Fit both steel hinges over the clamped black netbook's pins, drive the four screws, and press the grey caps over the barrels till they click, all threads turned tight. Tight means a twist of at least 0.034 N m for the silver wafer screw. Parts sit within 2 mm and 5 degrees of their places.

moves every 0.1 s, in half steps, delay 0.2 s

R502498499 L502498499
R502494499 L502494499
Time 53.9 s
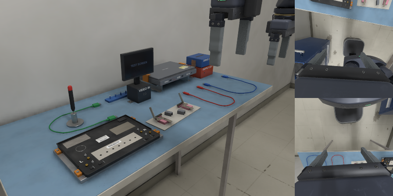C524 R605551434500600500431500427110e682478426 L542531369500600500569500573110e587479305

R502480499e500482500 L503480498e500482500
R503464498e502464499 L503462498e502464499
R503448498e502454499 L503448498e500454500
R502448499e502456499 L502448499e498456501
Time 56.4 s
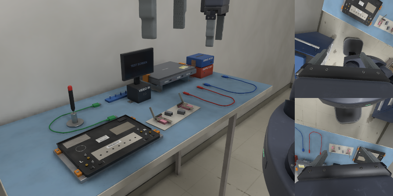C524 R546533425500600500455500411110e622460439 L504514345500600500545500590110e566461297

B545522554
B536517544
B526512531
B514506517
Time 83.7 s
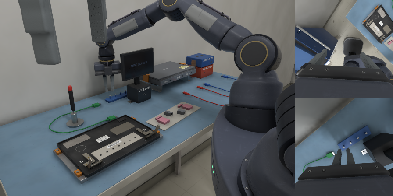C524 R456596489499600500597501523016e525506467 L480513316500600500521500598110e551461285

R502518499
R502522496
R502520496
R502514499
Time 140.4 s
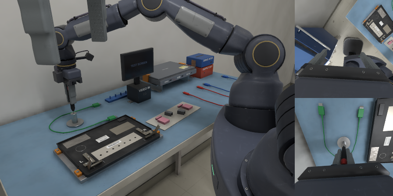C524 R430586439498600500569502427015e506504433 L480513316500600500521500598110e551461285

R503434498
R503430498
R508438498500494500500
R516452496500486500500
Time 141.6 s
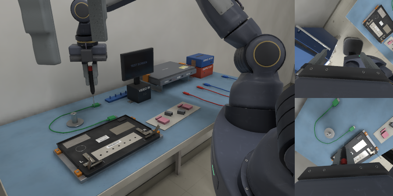C524 R455566429498600500598502517015e527479438 L480513316500600500521500598110e551461285

R607498457501380497500
R607498457501378497500
R605498458501380497500
R597500460499388498500e558478504
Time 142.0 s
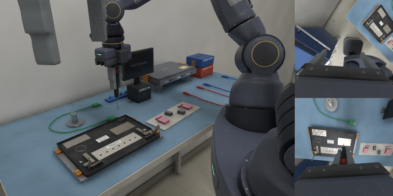C524 R477566421499600500549500587015e541472443 L480513316500600500521500598110e551461285

R587504466499402498500
R571512471499420498500
R545528481499448498500
R523540492499474498500
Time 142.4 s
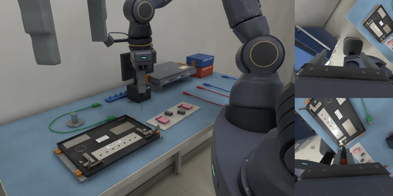C524 R496566413500600500476500597015e554467445 L480513316500600500521500598110e551461285

R510534497500490500500
R504520500
R502508499500500500500
hold
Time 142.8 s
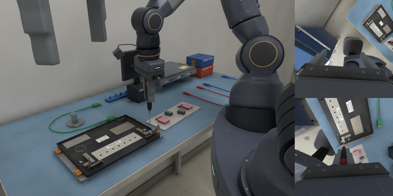C524 R500573411500600500458500591015e553468446 L479513316500600500521500598110e551461285

hold
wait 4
R503504501
R503510501
R503518501
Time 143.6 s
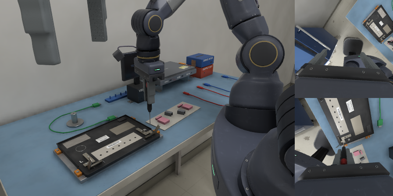C524 R500574411501600500458500591015e552468446 L480513316500600500521500598110e551461285

R500522500
R500520500
R500514500
R503508501
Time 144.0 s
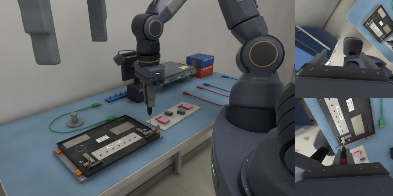C524 R500578411501600500458500591015e549469446 L480513316500600500521500598110e551461285

R503506501501506502500
R503502501500532500500
R503502501500560500500
R503502501500590500500
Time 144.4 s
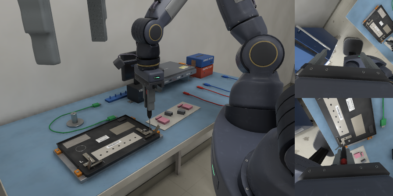C524 R500580411500600500459500591015e548470446 L480513316500600500521500598110e551461285

R502502499502612499500
R502502499502620499500
R503502501500622500500
R503502501501626502500
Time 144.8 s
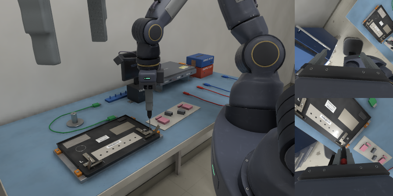C524 R500580411501600500517500598015e548468443 L480513316500600500521500598110e551461285

R503502501501626502500
R501502502500622500500
R501502502500626500500
R503502501502626499500
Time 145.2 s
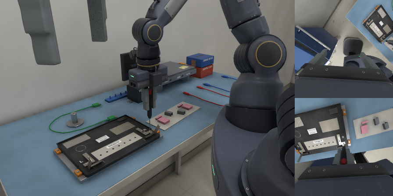C524 R500580411500600500587500550015e549466438 L480513316500600500521500598110e551461285

R503502501503622501500
R503502501503622501500e498490464
R503502501500624500500
R501502502500624500500
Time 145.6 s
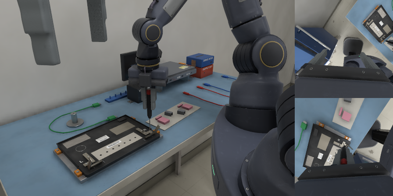C524 R500580411500600500593500463015e549464433 L480513316500600500521500598110e551461285

R503502501500624500500
R503502501502624499500
R503502501502626499500
R503502501500622500500e498496457
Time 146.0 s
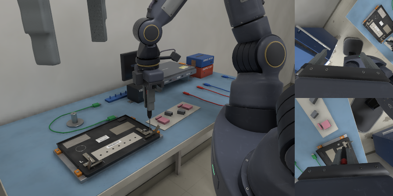C524 R500580411500600500531500405015e549462426 L480513316500600500521500598110e551461285

R503502501501622502500
R503502501503624501500
R503502501500624500500
R503502501500624500500
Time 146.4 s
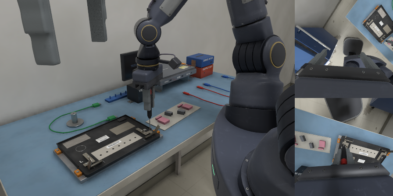C524 R500580411500600500445500416015e550461418 L480513316500600500521500598110e551461285

R503502501500626500500
R503502501502624499500
R503504501502626499500
R503504501503624501500
